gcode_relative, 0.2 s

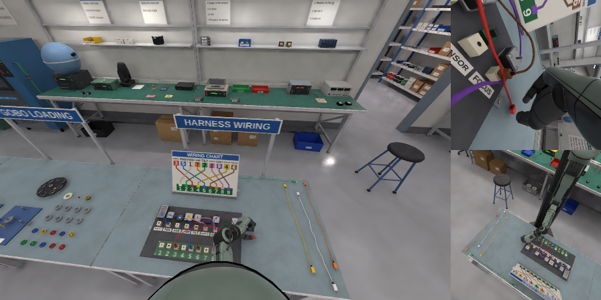R 452 -189 849, -21 -60 -77, 94 -33 1, 12, tips 20 34 149, 21 78 150, 8 53 89, -13 48 80. Base. Head -6 42. Camera 114 -8 1810, 74 -7 -67, -10 -100 0

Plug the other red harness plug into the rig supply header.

G91 G1 X-3.8 Y-9.1 Z-17.1 A4.2 B-1.6 C1.5 S11.7
